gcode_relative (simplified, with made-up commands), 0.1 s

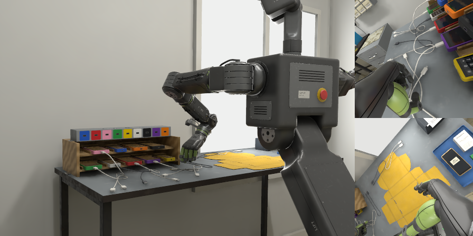R 470 -419 270, -4 91 -42, 55 -33 -77, 96, tips 15 -12 123, 21 106 124, 4 106 125, -13 107 122, -28 104 102. L 455 171 30, 11 6 -99, 41 -91 -1, 12, tips 17 -27 107, 17 -66 108, 7 -43 74, -10 -40 66, -21 -39 60. Base. Camera -868 906 303, 89 -46 -5, -46 -89 1

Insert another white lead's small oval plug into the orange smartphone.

T2 G91 G1 X-0.7 Y7.1 Z0.2 A1.4 B-3.0 C1.3 S12.6
